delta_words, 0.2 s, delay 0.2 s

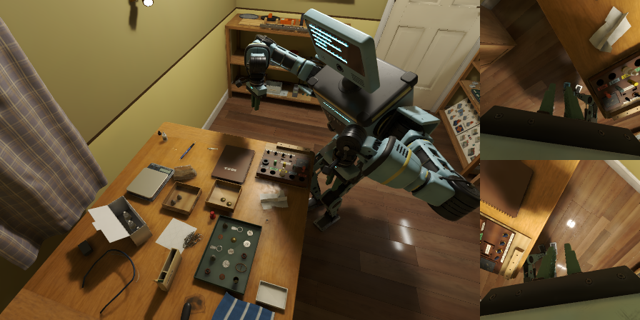R 72 680 1012, -1 100 0, -46 -1 89, 19. L 320 680 529, 0 100 -1, -46 0 89, 19. Base. Camera 843, 0 72 69, 100 0 0

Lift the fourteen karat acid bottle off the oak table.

R right 0 L left 1 tipaway 0 B507444574
